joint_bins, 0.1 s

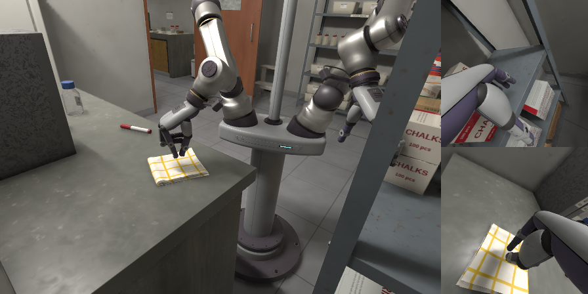R joints -18 32 115 -74 57 126, 547 -220 908, -1 0 -100, 58 -82 0, 0, tips 17 37 137, 23 56 138, 5 37 99, -11 31 88. L joints -8 15 101 121 -48 -111, 500 252 989, 0 0 -100, -85 -52 0, 106, tips 17 12 136, 28 -115 137, 5 -116 138, -18 -116 134. Camera 1105 83 1272, -84 -26 -48, -31 95 3

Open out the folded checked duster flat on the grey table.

129 128 130 125 127 131 0 128 128 128 128 128 128 128 128 128 128 128 128 128 128 128 128 128 128 255 128 128 128 128 128 128 128 128 128 128 128 128
